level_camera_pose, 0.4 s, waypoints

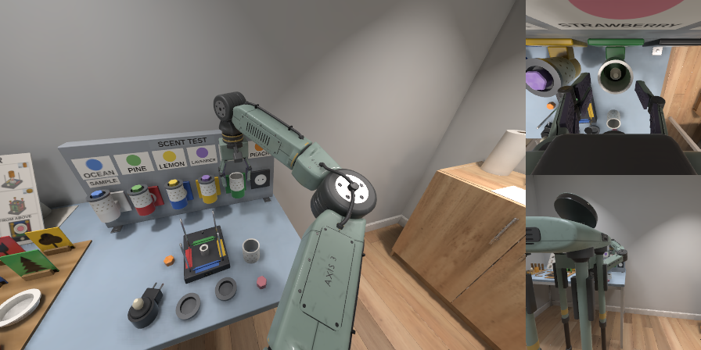R -95 324 532, -3 99 10, 96 0 29, 72. Base. Camera 499, 0 51 86, 100 0 0
R476581383497599510596500529072 B500500500

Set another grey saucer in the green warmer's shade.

R474583342498600506596500529072
